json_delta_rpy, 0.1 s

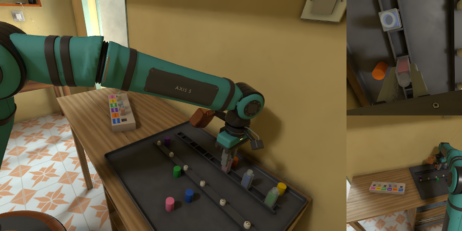R 765 -393 825, 0 0 -100, -100 8 0, 21. Camera 289 -605 1278, 60 61 -51, 73 -68 5

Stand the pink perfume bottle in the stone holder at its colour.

{"arm": {"position": {"x": -0.4, "y": 2.0, "z": 20.0}, "grip": 0.15}}
